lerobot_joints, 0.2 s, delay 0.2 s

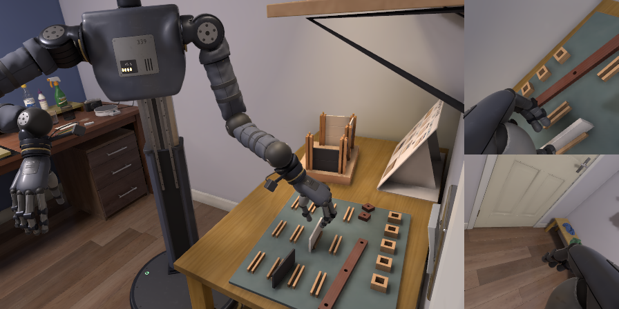R joints 55 58 -79 123 30 -71 73, 484 -208 252, 0 0 -100, 100 0 0, 96, tips 15 -12 123, 21 106 124, 4 106 125, -13 107 122, -28 104 102. L joints 0 13 13 93 -18 -72 41, 443 460 87, -12 9 -99, -61 -79 0, 25, tips 15 -27 124, 24 -67 125, 7 -67 125, -10 -40 66, -21 -40 59. Torso joints 852. Base. Camera 1176 178 664, -90 7 -42, 12 99 -9
{"right_j1.pos": 55.4, "right_j2.pos": 57.6, "right_j3.pos": -78.8, "right_j4.pos": 122.9, "right_j5.pos": 29.6, "right_j6.pos": -70.6, "right_j7.pos": 72.6, "right_grip.pos": 100, "right_thumb_x.pos": 14.9, "right_thumb_y.pos": -12.0, "right_thumb_z.pos": 123.1, "right_index_x.pos": 21.1, "right_index_y.pos": 105.6, "right_index_z.pos": 124.2, "right_middle_x.pos": 3.9, "right_middle_y.pos": 106.3, "right_middle_z.pos": 125.3, "right_ring_x.pos": -12.5, "right_ring_y.pos": 106.7, "right_ring_z.pos": 121.6, "right_little_x.pos": -28.1, "right_little_y.pos": 104.4, "right_little_z.pos": 102.2, "left_j1.pos": -0.3, "left_j2.pos": 12.6, "left_j3.pos": 12.9, "left_j4.pos": 93.3, "left_j5.pos": -17.7, "left_j6.pos": -72.5, "left_j7.pos": 40.6, "left_grip.pos": 26, "left_thumb_x.pos": 14.8, "left_thumb_y.pos": -27.2, "left_thumb_z.pos": 123.8, "left_index_x.pos": 24.1, "left_index_y.pos": -66.7, "left_index_z.pos": 125.3, "left_middle_x.pos": 6.6, "left_middle_y.pos": -67.1, "left_middle_z.pos": 125.0, "left_ring_x.pos": -9.7, "left_ring_y.pos": -39.8, "left_ring_z.pos": 65.8, "left_little_x.pos": -21.2, "left_little_y.pos": -39.6, "left_little_z.pos": 59.3, "t1.pos": 852.4, "forward.pos": 0.0, "left.pos": 0.0, "turn_left.pos": 0.0}

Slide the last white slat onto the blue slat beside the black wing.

{"right_j1.pos": 55.4, "right_j2.pos": 57.6, "right_j3.pos": -78.8, "right_j4.pos": 122.9, "right_j5.pos": 29.6, "right_j6.pos": -70.6, "right_j7.pos": 72.6, "right_grip.pos": 100, "right_thumb_x.pos": 14.9, "right_thumb_y.pos": -12.0, "right_thumb_z.pos": 123.1, "right_index_x.pos": 21.1, "right_index_y.pos": 105.6, "right_index_z.pos": 124.2, "right_middle_x.pos": 3.9, "right_middle_y.pos": 106.3, "right_middle_z.pos": 125.3, "right_ring_x.pos": -12.6, "right_ring_y.pos": 106.7, "right_ring_z.pos": 121.6, "right_little_x.pos": -28.1, "right_little_y.pos": 104.3, "right_little_z.pos": 102.2, "left_j1.pos": -0.3, "left_j2.pos": 11.7, "left_j3.pos": 12.4, "left_j4.pos": 87.4, "left_j5.pos": -19.4, "left_j6.pos": -66.9, "left_j7.pos": 43.0, "left_grip.pos": 12, "left_thumb_x.pos": 14.9, "left_thumb_y.pos": -32.5, "left_thumb_z.pos": 124.4, "left_index_x.pos": 24.2, "left_index_y.pos": -57.7, "left_index_z.pos": 125.4, "left_middle_x.pos": 6.6, "left_middle_y.pos": -58.7, "left_middle_z.pos": 125.0, "left_ring_x.pos": -9.7, "left_ring_y.pos": -39.7, "left_ring_z.pos": 65.7, "left_little_x.pos": -21.8, "left_little_y.pos": -39.7, "left_little_z.pos": 58.7, "t1.pos": 852.4, "forward.pos": 0.0, "left.pos": 0.0, "turn_left.pos": 0.0}
